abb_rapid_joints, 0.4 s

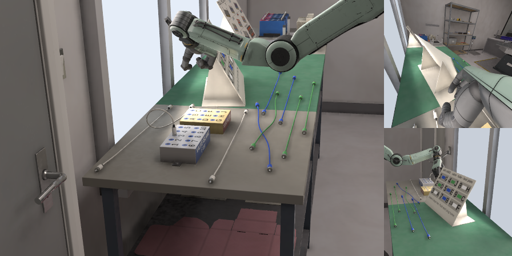R joints 9 47 63 -47 -105 119, 738 -278 166, 35 -33 -88, -69 -73 0, 16, tips 22 32 129, 23 81 131, 8 53 89, -13 49 79. Torso joints 694. Base. Camera 274 1637 673, 23 -91 -35, -97 -23 -4
MoveAbsJ [8.9,47.0,62.6,-47.4,-104.9,119.4], vmax, fine, tool0;
g_MoveTo 15.7;
Set_thumb [21.8,31.8,129.0];
Set_index [23.2,80.6,130.8];
Set_middle [8.4,52.6,89.1];
Set_ring [-13.4,48.7,79.4];
Set_torso [694.0];
Set_base [0.0,0.0,0.0];

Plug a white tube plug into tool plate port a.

MoveAbsJ [8.9,47.1,62.7,-47.4,-105.0,119.2], vmax, fine, tool0;
g_MoveTo 15.6;
Set_thumb [21.8,31.6,129.0];
Set_index [22.5,81.0,130.7];
Set_middle [8.3,53.0,88.7];
Set_ring [-13.6,48.8,78.8];
Set_torso [656.4];
